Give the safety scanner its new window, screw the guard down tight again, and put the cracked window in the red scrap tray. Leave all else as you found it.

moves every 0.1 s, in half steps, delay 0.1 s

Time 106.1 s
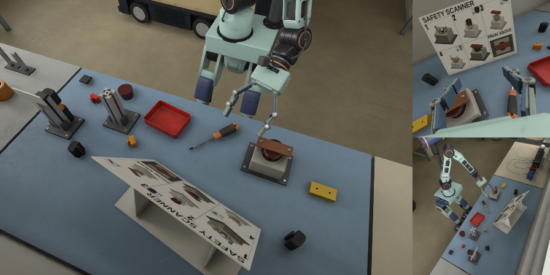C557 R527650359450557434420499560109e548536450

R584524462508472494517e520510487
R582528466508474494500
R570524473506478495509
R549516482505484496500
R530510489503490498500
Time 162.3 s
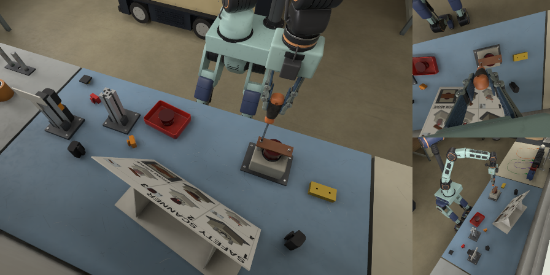C557 R541619353500600499591500458031e539539440

R503504495502610499500
R499504496500610497500
R499504498499608498500
R500506497500608500500
R500506497500608500500
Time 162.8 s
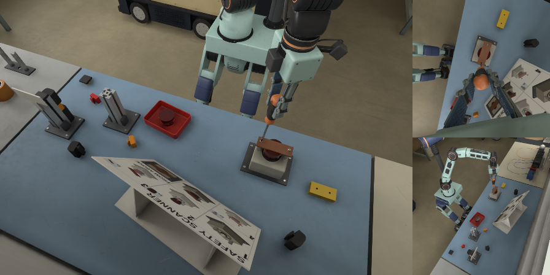C557 R541619351500600500511500401031e542540439

R500504497500610500500
R499504498500602500500e523506497
R500494500500564500500
R500486500500516500500
R501484502500460500500
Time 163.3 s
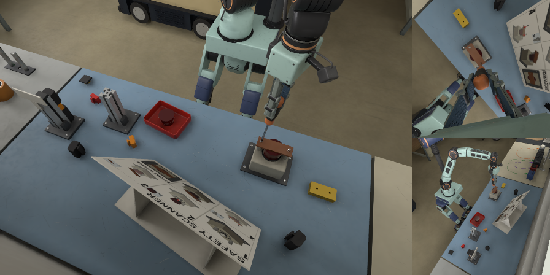C557 R541619351500600500431500428031e547541439

R501494502500414500500
R502500503500394500500
R502500503500394500500
R502498503500394500500
R501498504500392500500
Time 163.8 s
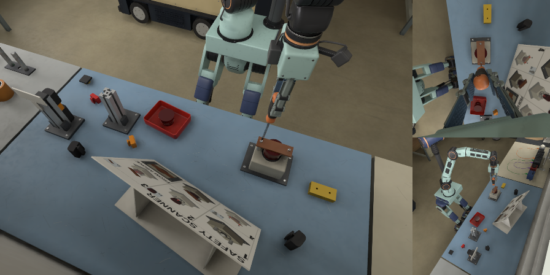C557 R541617351500600500495500400031e543540440

R498500504500392500500
R500498503500394500500
R498498504500394500500
R498500504500390500500
R498500501501392502500
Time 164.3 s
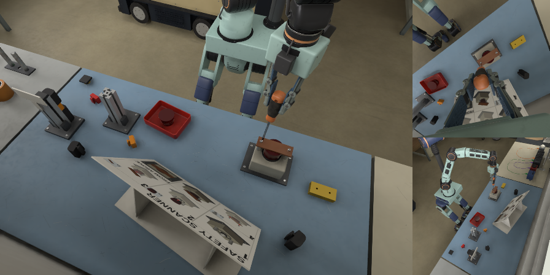C557 R541617352500600500582500443031e539539441

R498500501501392502500
R494500502500392500500
R496500501500392500500
R497498500500390500500e493500498
R497500500500392500500
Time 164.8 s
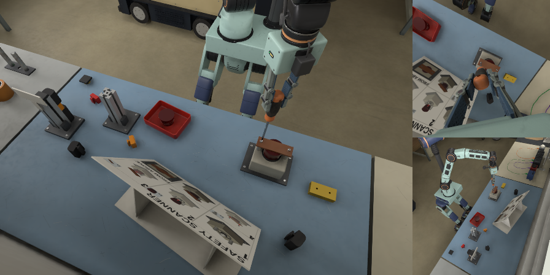C557 R540617353500600500591500541031e534538440

R497500500500392500500
R495500497500392500500
R496500495500390500500
R498500497500392500500
R500498500498392501500
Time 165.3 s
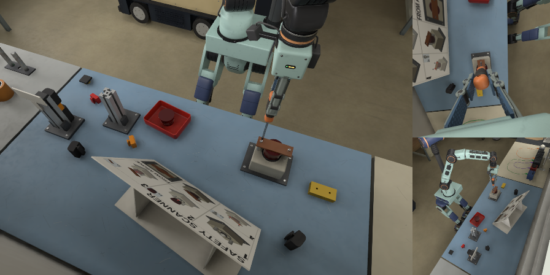C557 R539617352500600500513500599031e531539439

R502498499498394501500
R501498494500394500500
R499502496500398500500
R500506497500438500500
R502510499500478500500
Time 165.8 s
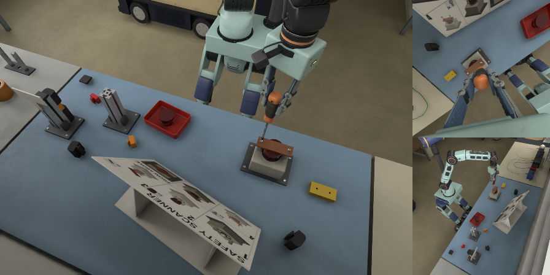C557 R539617351500600500424500565031e527539438

R502514499
R500514500
hold
hold
hold
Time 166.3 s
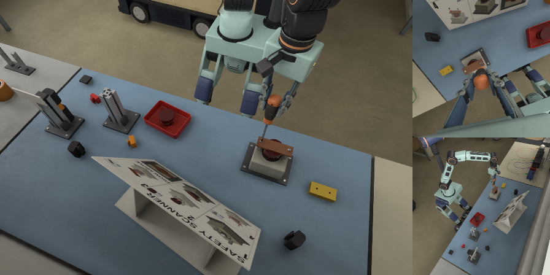C557 R540619351500600500418500557031e527539438

R501506502500546500500
R500506503500592500500
R501506504500606500500
R502506503500610500500
R501506502502610499500e521500504
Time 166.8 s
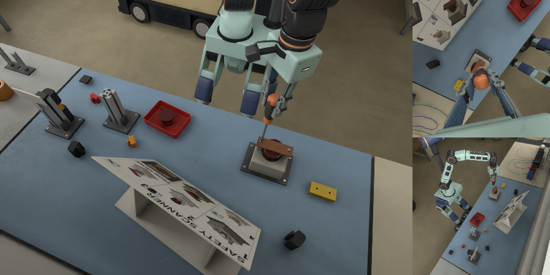C557 R539619352500600500467500594031e529539439

R501506502502610499500
R504506505500608500500
R504506505500610500500
R503506500502612499500
R504506499502610499500
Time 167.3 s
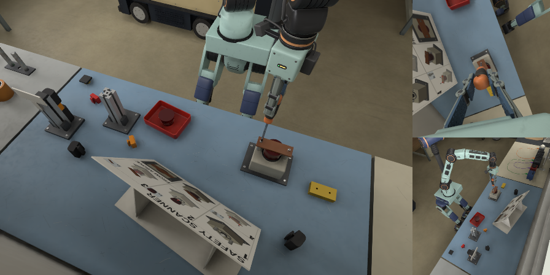C557 R540619353500600499563501578031e533538440

R504506499502608499500
R506506501500610500500
R504506502499612498500
R504506502499608498500
R503506498500610497500
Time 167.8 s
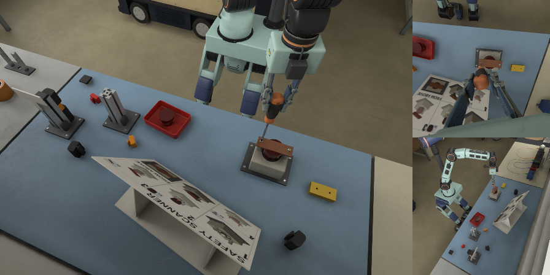C557 R541619353499600499599500488031e537539441

R506506495502612499500
R503506495502608499500
R499506496500608497500e522506495
R500506497499610498500
R502506496500610500500
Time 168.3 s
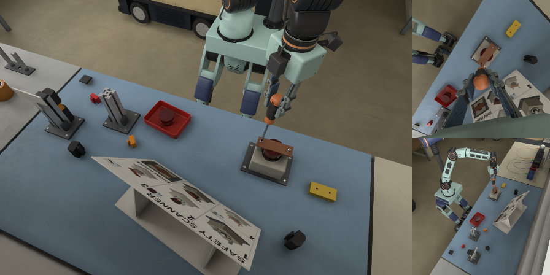C557 R541619352501600500541500409031e541540439

R500506497500610500500
R499506496500610500500
R498506497500610500500
R499504498500604500500
R499494498500566500500
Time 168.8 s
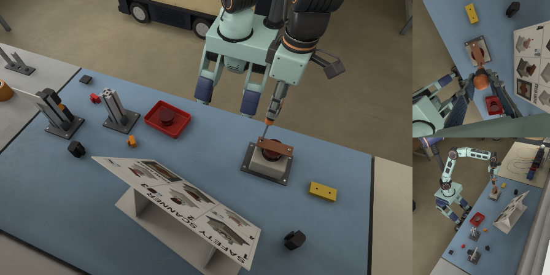C557 R541619351500600500445500416031e546541438

R500486500500518500500
R501486502500460500500
R501492502500414500500
R501498502500396500500
R502500503500394500500
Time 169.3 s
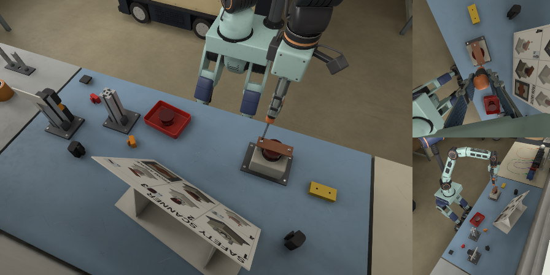C557 R541617351500600500466500406031e545541439

R502500503500392500500
R501500504500392500500
R501500504500392500500
R500498503500394500500
R497498502500392500500
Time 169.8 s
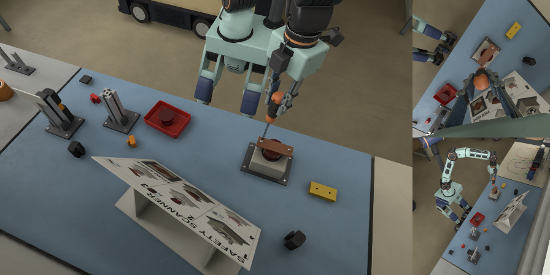C557 R542617352500600500562500422031e541540440

R498500504500392500500e491498502
R497500502500392500500
R497500502500392500500
R497500500501394502500
R496500501500394500500
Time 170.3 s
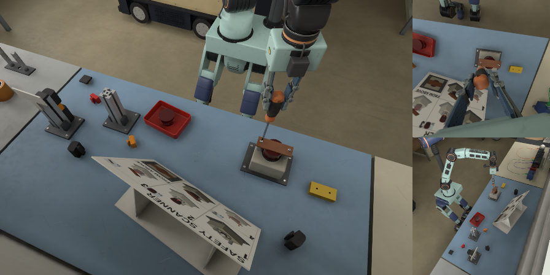C557 R541617353500600500599500512031e537539440

R497500500500394500500
R496498501500392500500
R496498498500390500500
R498500497500392500500
R498500497500392500500
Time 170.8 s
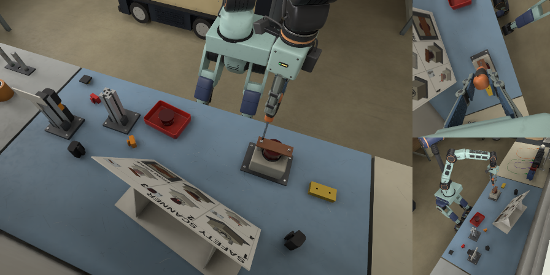C557 R540617352500600500542500591031e533539440

R499500496500392500500
R499498498498392501500
R502500499498394501500
R500500497500392500500e493500498
R500500497500400500500
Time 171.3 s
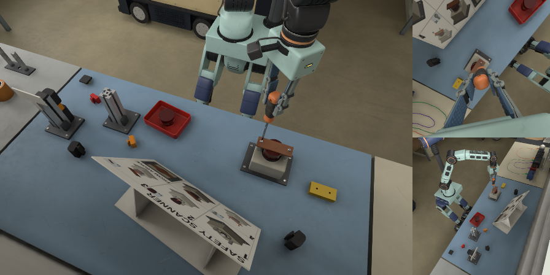C557 R540617352500600500445500584031e529539439

R502506499500438500500
R500510500500478500500
R499512498
R500512500
R501508502
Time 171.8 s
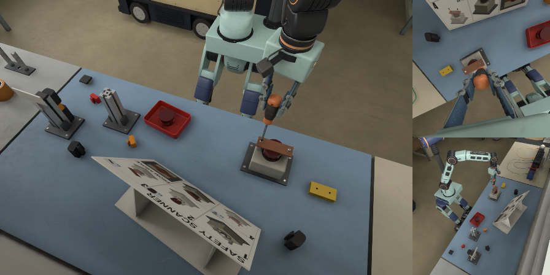C557 R540619351500600500418500557031e528539438

hold
R502508499
hold
R501508502500506500500
R501508502500544500500
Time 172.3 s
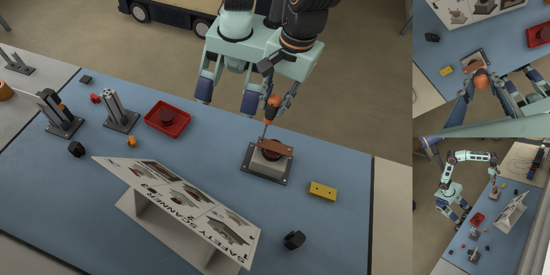C557 R540619351500600500418500558031e528539438

R498508501502586499500
R498506504500606497500
R498506504500610497500
R504506505500608500500
R506506501503608500500
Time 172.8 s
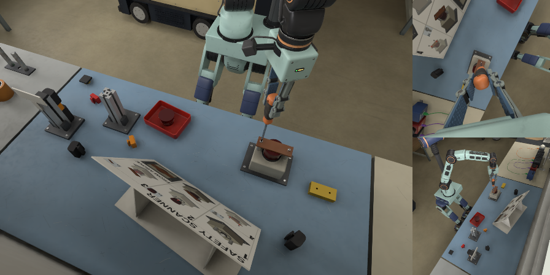C557 R539619352501600499487501599031e530539440

R504506502502610499500
R502506503500612497500
R504506505499608498500
R506506501502610499500
R504506499502610499500e522504495
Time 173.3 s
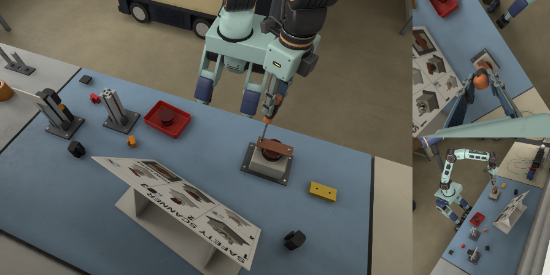C557 R540619353500600499577501564031e534538441

R506506498502610499500
R507506499500608500500
R507506499500610500500
R503506498500610497500
R502506496500610497500
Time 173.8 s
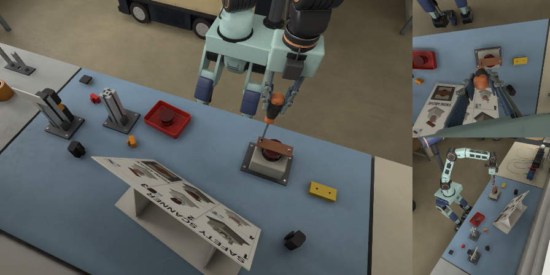C557 R541619353499600500595501467031e538539440

R502506496500610497500
R505506496500610500500
R503506495500610500500
R500506497499610498500
R499506498499610498500e522506498
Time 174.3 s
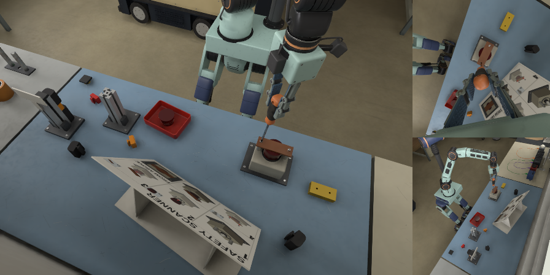C557 R542619352500600500522500402031e542540439

R499506498499610498500
R500506497500608500500
R496504495502602499500
R498494497502564499500
R500484500500516500500
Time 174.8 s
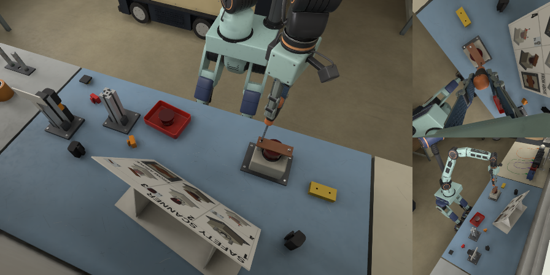C557 R541619351501600500433501426031e547542439

R504484502498460501500
R501494502500416500500
R503500500501396502500
R502500503500394500500
R504498505500392500500
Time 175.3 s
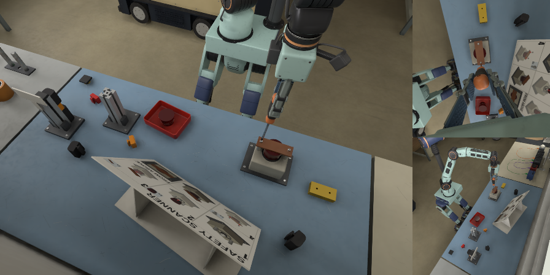C557 R541617351500600500486500401031e545541439

R501498504500394500500
R501500504500392500500
R498500504500392500500
R497498502500392500500
R498500504500394500500
